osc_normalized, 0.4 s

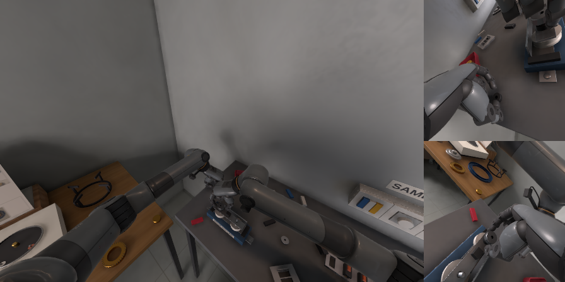R 487 39 86, 2 0 -100, 27 96 1, 19, tips 17 22 123, 26 71 125, 6 44 75, -13 41 67. L 629 84 12, 0 0 -100, -13 99 0, 14, tips 17 -25 107, 26 -67 109, 6 -44 75, -13 -40 67. Base. Camera 138 16 620, 83 15 -54, 18 -98 0

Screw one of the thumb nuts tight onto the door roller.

[0.001, -0.002, -0.001, 0.000, 0.000, 0.000, 0.79, 0.004, 0.052, -0.006, -0.005, -0.061, -0.008, 0.000, 0.000, 0.000, 0.000, 0.000, 0.000, 0.000, 0.000, 0.000, 0.000, 0.000, 0.000, 0.71, 0.000, 0.000, 0.000, 0.000, 0.000, 0.000, 0.000, 0.000, 0.000, 0.000, 0.000, 0.000, 0.000, 0.000, 0.000]
